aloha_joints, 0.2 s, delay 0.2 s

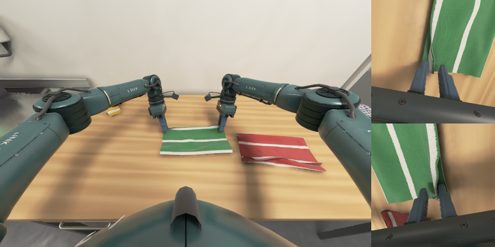R joints 87 19 -102 49 -69 92 -63, 548 -167 849, -32 10 -94, 95 3 -32, 20. L joints 84 14 -95 48 -70 90 -54, 545 99 849, -32 -20 -93, -94 -3 33, 20. Torso joints 348. Base. Head 0 43. Camera 112 0 1282, 73 0 -68, 0 -100 0
[1.463, 0.252, -1.665, 0.830, -1.216, 1.576, -0.947, 0.18, 1.519, 0.340, -1.785, 0.858, -1.210, 1.603, -1.097, 0.18, 0.348, 0.000, 0.000, 0.000, 0.001, 0.752]

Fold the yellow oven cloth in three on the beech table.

[1.483, 0.299, -1.671, 0.930, -1.285, 1.453, -0.920, 0.18, 1.545, 0.388, -1.787, 0.965, -1.283, 1.470, -1.054, 0.18, 0.348, 0.000, 0.000, 0.000, 0.002, 0.752]
